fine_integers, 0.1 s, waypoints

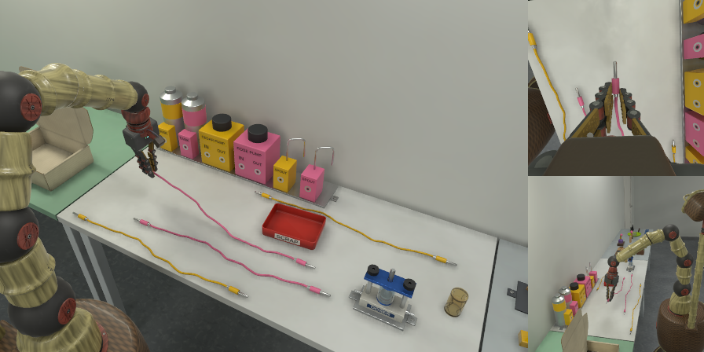R 544 153 141, 13 11 -99, 98 -14 12, 12. Base. Camera -202 -669 954, 68 38 -63, 48 -88 0
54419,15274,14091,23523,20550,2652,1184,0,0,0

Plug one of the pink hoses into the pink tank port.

55274,15767,16491,24063,18760,4146,16,44,-60,-8
